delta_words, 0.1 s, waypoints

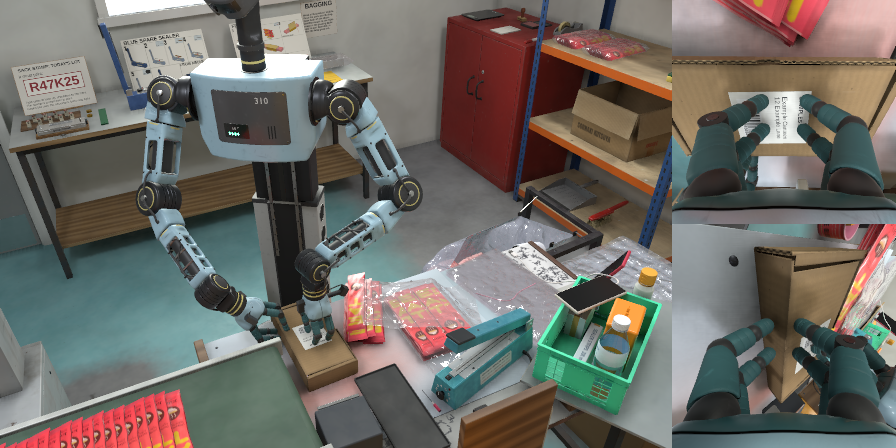R -202 1062 1088, 67 73 12, 66 -66 36, 20, tips 18 -18 131, 19 18 131, -19 17 131, -19 -18 131. L -96 1050 1058, -1 100 0, 42 0 -91, 31, tips 19 24 131, 19 -24 131, -19 -24 131, -19 24 131. Base. Camera 1114, -3 56 83, 100 5 0

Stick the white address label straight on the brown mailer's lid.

R left 1 down 1 near 1 tipaway 0 close 15t500500500i500493499m500500500r500500500 L left 17 down 3 near 8 tipaway 1 open 1t500500500i500500500m500500500r500501500 B500500500
